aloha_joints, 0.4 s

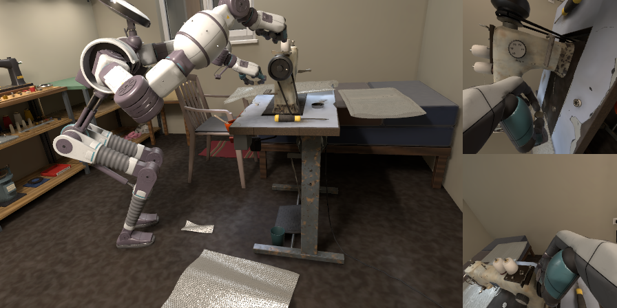R joints 101 67 -30 104 83 -66 66, 810 -355 1071, 24 72 -65, 95 -32 0, 0, tips 30 54 100, 26 60 154, 8 55 93. L joints 137 16 -97 110 37 -98 48, 778 -72 864, 42 58 -70, -86 50 -10, 8, tips 25 -38 133, 27 -77 135, 9 -56 79. Torso joints 215. Base. Camera 522 -1602 1132, 6 92 -39, 99 -10 -8
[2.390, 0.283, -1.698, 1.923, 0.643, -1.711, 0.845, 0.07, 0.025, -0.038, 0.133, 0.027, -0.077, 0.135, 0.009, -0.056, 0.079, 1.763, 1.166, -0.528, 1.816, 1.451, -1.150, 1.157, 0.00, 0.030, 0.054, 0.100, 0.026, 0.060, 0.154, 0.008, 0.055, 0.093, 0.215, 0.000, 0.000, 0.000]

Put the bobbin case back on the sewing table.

[2.349, 0.204, -1.839, 1.783, 0.583, -1.792, 0.823, 0.00, 0.026, -0.044, 0.131, 0.027, -0.072, 0.134, 0.009, -0.056, 0.079, 1.765, 1.167, -0.527, 1.817, 1.452, -1.152, 1.158, 0.00, 0.030, 0.054, 0.100, 0.026, 0.059, 0.153, 0.008, 0.055, 0.093, 0.214, 0.000, 0.000, 0.000]
